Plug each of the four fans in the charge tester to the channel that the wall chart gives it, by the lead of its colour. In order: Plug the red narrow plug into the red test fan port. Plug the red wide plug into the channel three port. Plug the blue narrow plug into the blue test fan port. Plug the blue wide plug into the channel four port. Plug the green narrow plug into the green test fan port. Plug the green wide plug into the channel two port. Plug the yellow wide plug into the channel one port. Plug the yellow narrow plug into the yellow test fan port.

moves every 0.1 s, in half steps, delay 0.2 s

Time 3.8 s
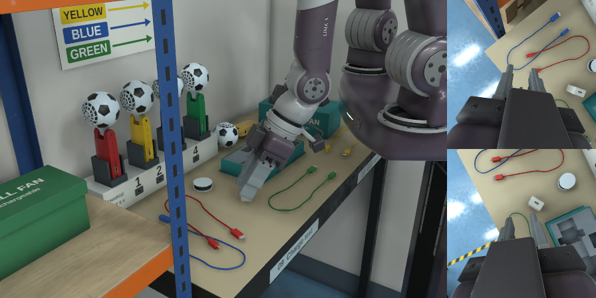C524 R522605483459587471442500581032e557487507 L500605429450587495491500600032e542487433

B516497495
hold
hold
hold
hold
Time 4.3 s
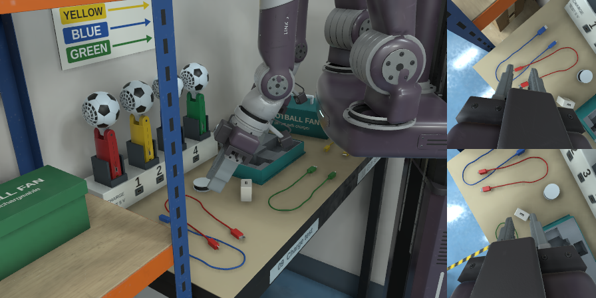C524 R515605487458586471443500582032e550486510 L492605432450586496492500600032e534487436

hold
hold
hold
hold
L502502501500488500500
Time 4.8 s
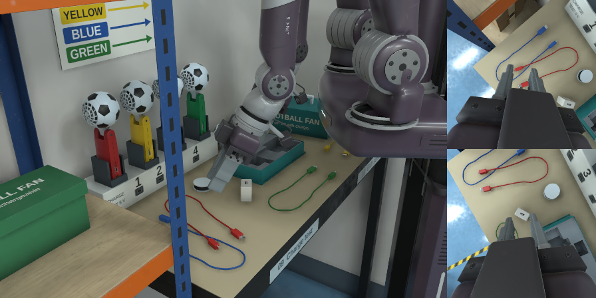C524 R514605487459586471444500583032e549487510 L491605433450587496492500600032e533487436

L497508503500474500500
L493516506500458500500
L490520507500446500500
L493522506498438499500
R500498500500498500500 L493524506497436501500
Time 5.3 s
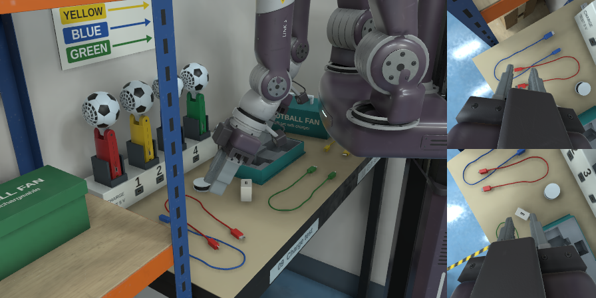C524 R515605487459586472444500583032e549487510 L490608433453587483465500594032e529490442

R498500495500490500500 L493524506499434502500
R495500487500480500500 L495524506500434500500
R490500478500466500500 L494524508500432500500
R485500469500454500500 L496526509500432500500
R484500467502446501500 L500526509500434500500
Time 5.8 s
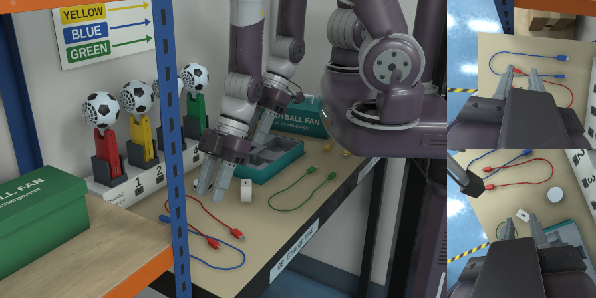C524 R513605484463586466432500574032e547487511 L488615435471587459418500557032e518497455

R483500464501442503500 L500526509498434499500
R484500462501440503500 L503528508497434501500
R486500463500442500500 L506530505499434502500
R486500467500446500500 L506530505502434501500
R489500471500452500500 L506528505502434501500
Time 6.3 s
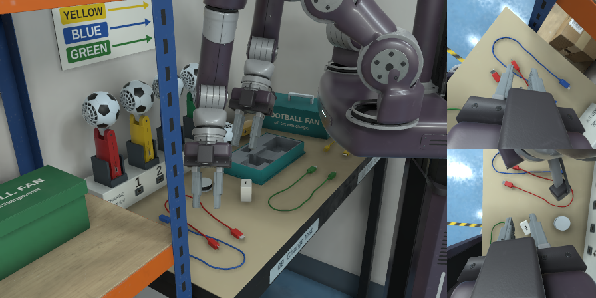C524 R509606474485587452405500530032e537489511 L488623437500586449400500500032e508508460

R492500479500464500500 L506528505500438500500
R495500487499474502500 L506526505500444500500
L506520507500456500500
R503498499500496500500 L505512504500470500500
L504504502500486500500
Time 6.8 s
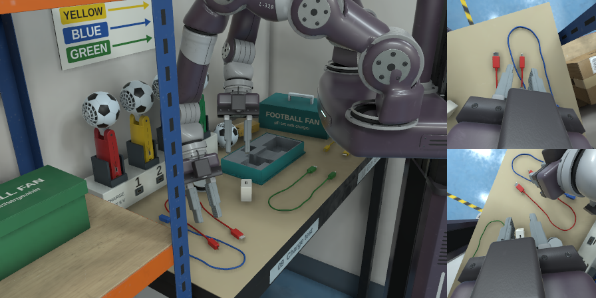C524 R506606469499587450400500502032e532491509 L488630438524586456412500452032e502516457

hold
L502498501
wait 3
R504498500
hold
hold
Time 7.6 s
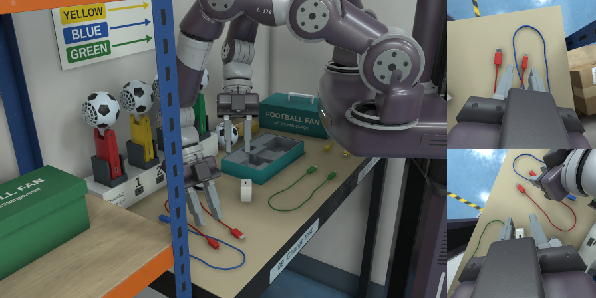C524 R507606469500587450400500501032e531491509 L489631439529586458417501444032e501519456

hold
R502498501 L505502489499498502485
L508508477
L510520474502496501500
L511530476
L507532484
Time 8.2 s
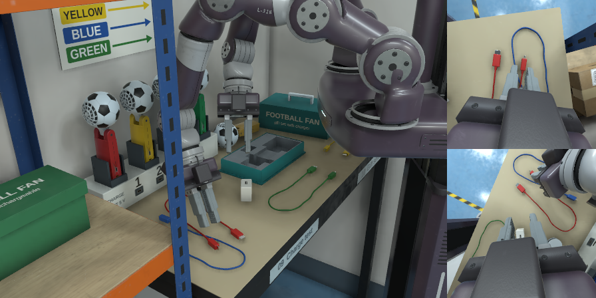C524 R507606469500587450400500501032e532491509 L489632436529586458418500443017e500519455

L505524494
L499514497499500502500
L497506497
L494502495
L493502497
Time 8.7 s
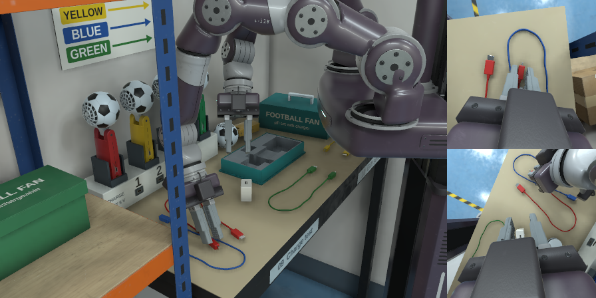C524 R507606469500587450400500501032e532491509 L490639432529587459419500442017e498524452

L494504499
L498504504
L502502505
L502502505
hold
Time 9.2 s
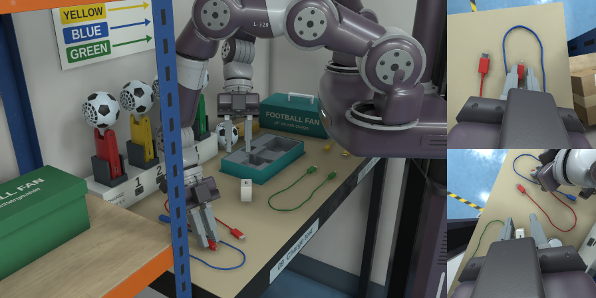C524 R507606469500587450400500501032e532491509 L488640432529587459419500442017e498526451

L501502503
hold
hold
L501500503500500500483
R502498501 L501496503
hold
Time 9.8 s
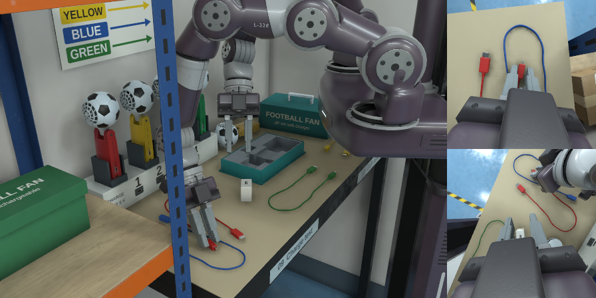C524 R507606469500587450400500501032e531491509 L489640432529586459419500442017e498527452

hold
hold
hold
hold
R517500492 L502480501500504500500
R535500481 L499460502500510500500
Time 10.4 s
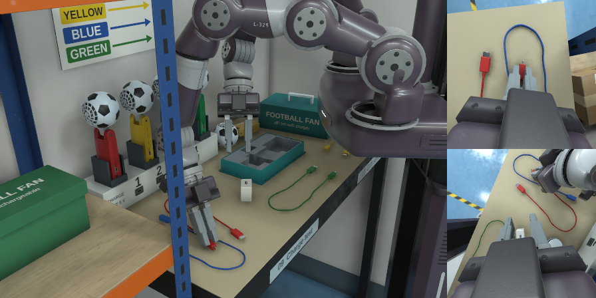C524 R507606469500587450400500501032e532491509 L488640432529586459419500442011e498526452

R559498467 L491448505500530500500
R574498457 L484446506500550500500
R580498455 L481450509500560500500
R576498458 L478458510500564500500
R559498467 L476464513500566500500
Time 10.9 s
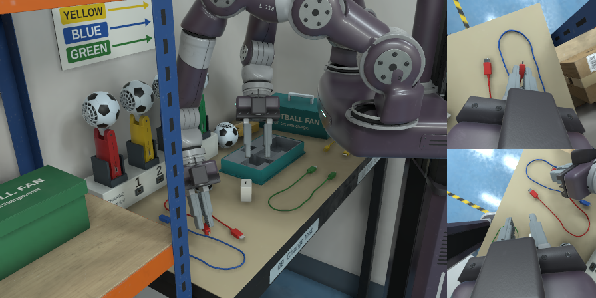C524 R521606460499587450400500501032e540490502 L485628434514587452404500471011e503514455

R539500478 L474464514500566500500
R520500489 L472470518498566499500
L468476523500566500500
L464482526500566500500
R502498501 L463488529500564500500
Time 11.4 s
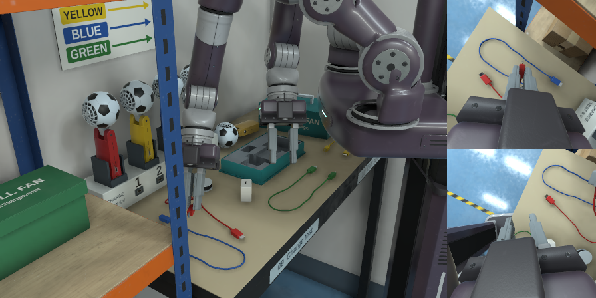C524 R530606455499587451400500501032e546489498 L479621437487587452403500525011e509507458

L462492531502564501500
L461492533502566501500
L463492534502566501500
L463492534502566501500
L463492534502566501500
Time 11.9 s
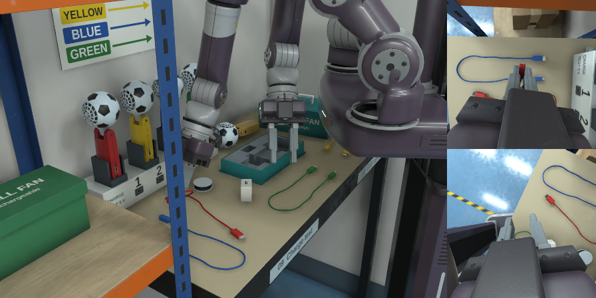C524 R530606455499587450400500501032e546489498 L467618446461587470440500580011e512503457

L463492534502566501500
L464492536502566501500
L466492535502566501500
L468490532502560501500e503508473
L472492527502554501500e493506477
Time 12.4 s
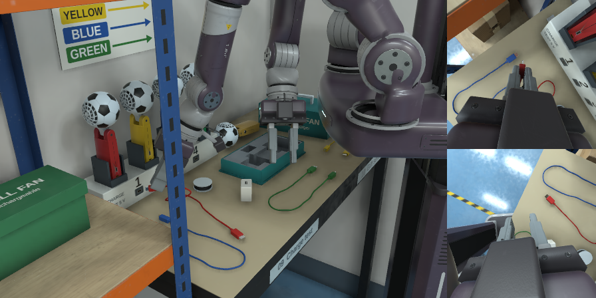C524 R530606455499587450400500501032e546489498 L458617454451587495490500599011e514503452

Re500500500 L474494528500552500500e475502482
L472494529502554501500
L473498531502554501500
L473502530502548501500
L474502528502536501500
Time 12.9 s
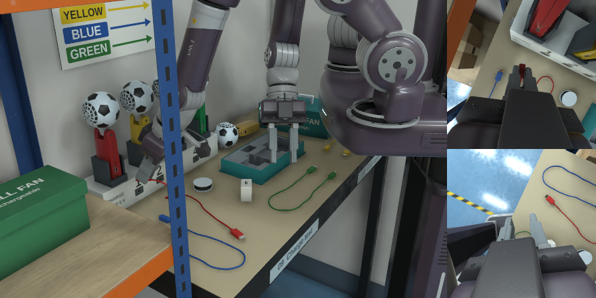C524 R530606455499587450400500501032e546489498 L451616461454587519540500592011e510504447

L477502522502520501500
L484500517
L491498509499502502500
hold
hold
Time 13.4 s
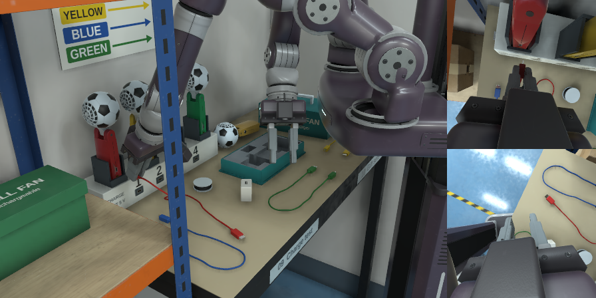C524 R530606455499587450400500501032e546489498 L444617467460587530559500581011e504507446

hold
L500498500
L496496500
L493494501
L493492501
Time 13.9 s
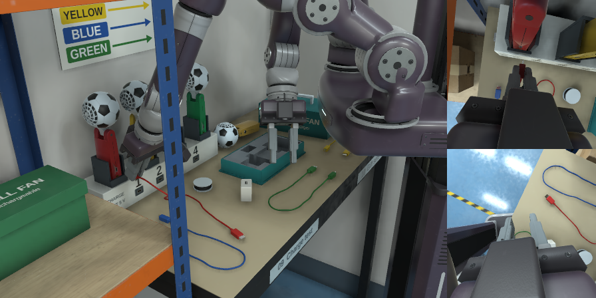C524 R530606455499587450400500501032e546489498 L444617467460587529559500581011e503507446

L491492500
L491494500
L493494501
L492492503
L492494503
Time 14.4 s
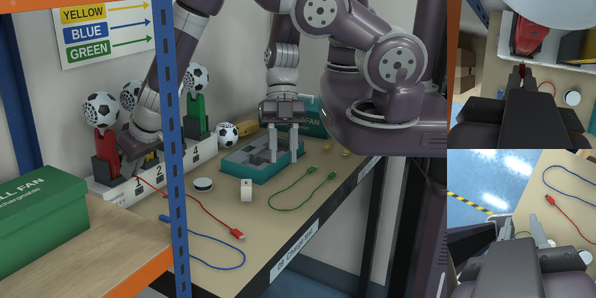C524 R530606455499587450400500501032e546489498 L441615467460587529559500581011e503508446

L493496506
L492498507
L494498508
L494496508
L492496507
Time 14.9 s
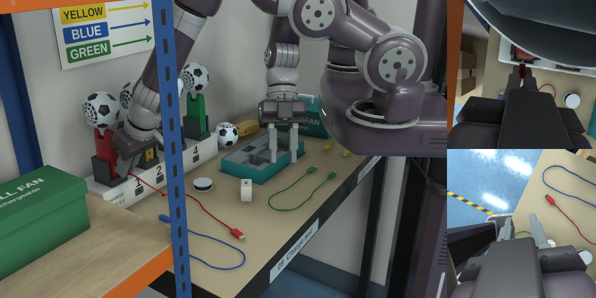C524 R530606455499587450400500501032e546489498 L438615468460587529559500581011e502509447

L492496507
L491496509
L488496512
L483496512
L483496514
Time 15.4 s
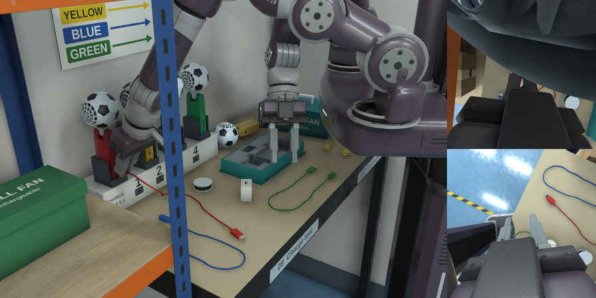C524 R530606454499587450400500501032e546489498 L438615469460587529559500581011e502509447

L482496516
L482496516
L499498502501500503500
hold
hold
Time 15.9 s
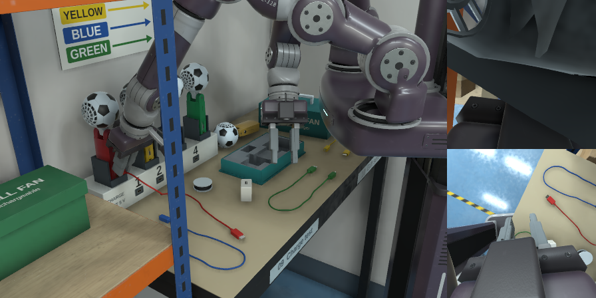C524 R531606454499587450400500501032e546489498 L437615470460587529559500581011e502510448

hold
hold
hold
L502498501
hold
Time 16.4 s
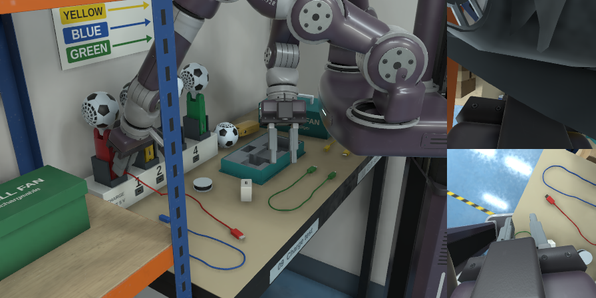C524 R530606455499587450400500501032e546489498 L437615470460587529559500581011e502510448

hold
hold
R486498496500494500500 L501496503500500500521
R466498493500486500500
R441500489499478502500 L501496503
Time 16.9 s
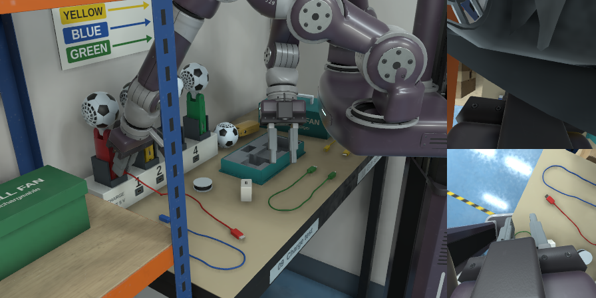C524 R529606454500587450400500500032e545489498 L436615470460587529559500581025e502510447

R426504484499470502500
R423514485499466502500
R431528488502464501500 L504496500
R442544491501464503500 L511484496
R457558494501464503500 L520468489
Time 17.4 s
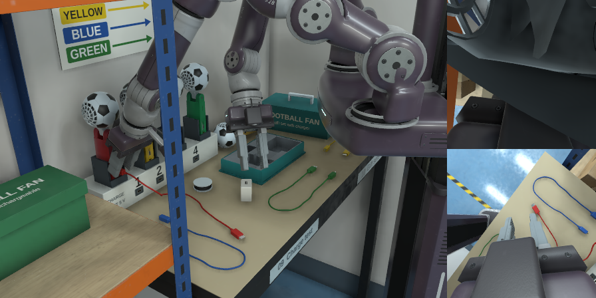C524 R511609450514587452404501473032e530497497 L436614470460587529559500581032e502509448

R471570496499466502500 L538450475502500501500
R481572498499470502500 L552444462
R492560499499476502500 L552460444
R496542498499484502500 L540482435
R500520500 L526500444
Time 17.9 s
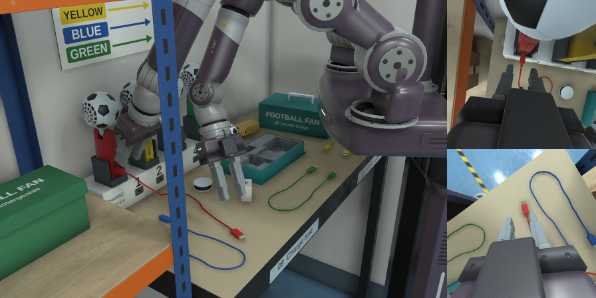C524 R504627449527587458416501446032e519517493 L445603461459586530559500581032e509497442

R502506501499498502500 L514506460
L507506479
hold
hold
hold
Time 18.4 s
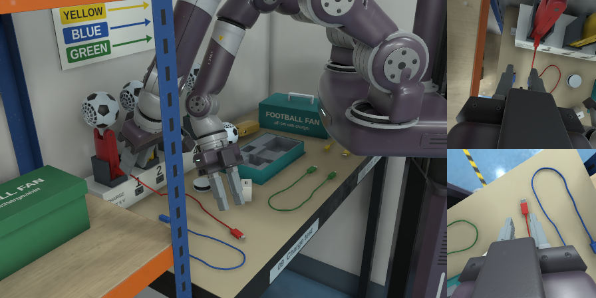C524 R503630449528587459418500443032e518520493 L448604452459586530559500581032e510496436

hold
R503508493
R506520483
R508534477500498500500
R509542475
R507540484
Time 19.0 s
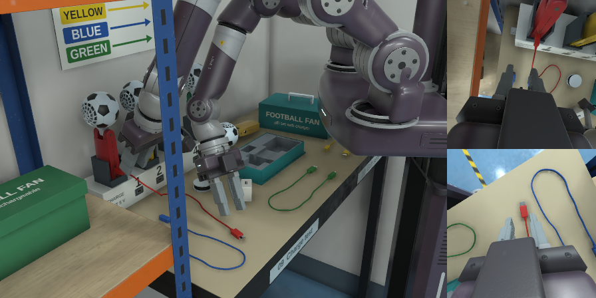C524 R504634446529587459418500443032e518524490 L448604452460586530559500581032e510496436

R505530494
R503516499
R502508501
R501504503
R501504503
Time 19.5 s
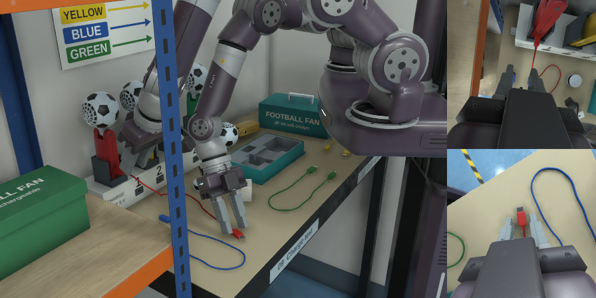C524 R505641443529587459418500442032e518531488 L448604452460586530559500581032e510496436

hold
hold
R504498502500500500468
R504496502
hold
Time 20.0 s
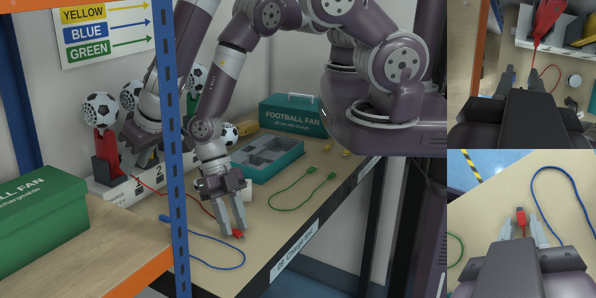C524 R505642444529587459418500443031e518531488 L448604452460586530559500581032e510496436

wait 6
R501498503
hold
hold
hold
R501478503500502500500
R500456504500510500500
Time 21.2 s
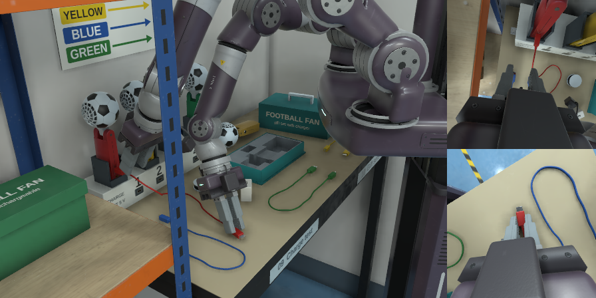C524 R505641444529587459418500443015e518531488 L448604452460586530559500581032e510496436

R496434509500528500500
R494422513498546499500
R491418516498560499500
R487420518498564499500
R487422518501566498500
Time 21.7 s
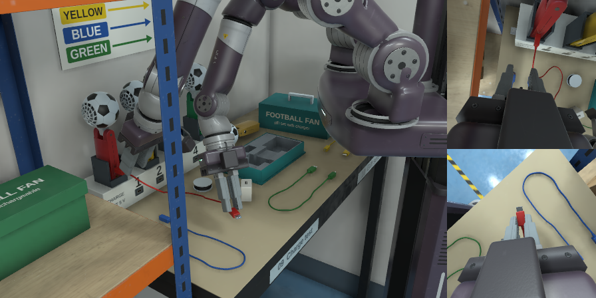C524 R503625446514587452404499471015e522513492 L448604452460586530559500581032e510496436

R488428521501566498500
R488440532498566499500
R485452544498566499500
R482470555500566500500
R481486566501566498500
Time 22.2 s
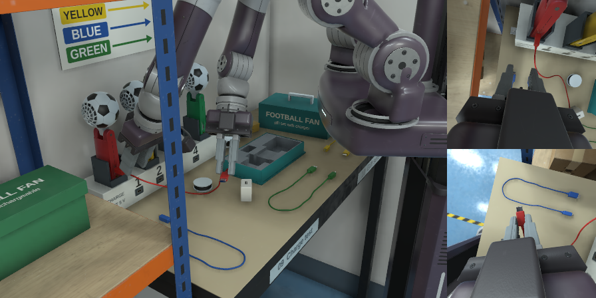C524 R498608453485586452405500531015e533495499 L448604452460586530559500581032e510496436

R481498577501566498500
R479502580500568500500e529502528 Le499500502
R481504581500568500500
R481504581500566500500
R481504581500566500500
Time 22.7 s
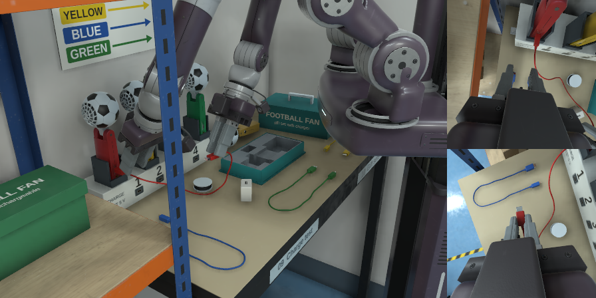C524 R492607470462586467435500576015e539493505 L448604452460586530559500581032e510496436

R478508582500568500500
R477520575500568500500
R477530566500568500500 L502498501
R476544553502568501500
R475556541502568501500
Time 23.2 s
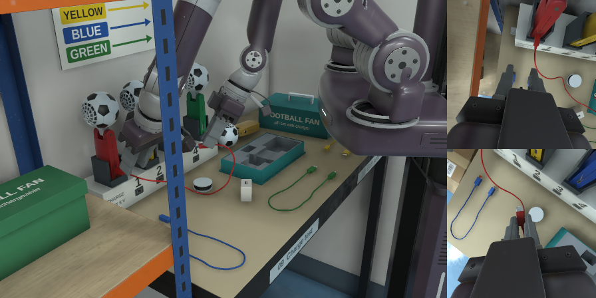C524 R486611492451587497496501600015e537495506 L448604452460586530559500581032e510496436

R474564532500566500500
R472566529500562500500
R472558527499552502500
R473548525499538502500
R478534521499520502500
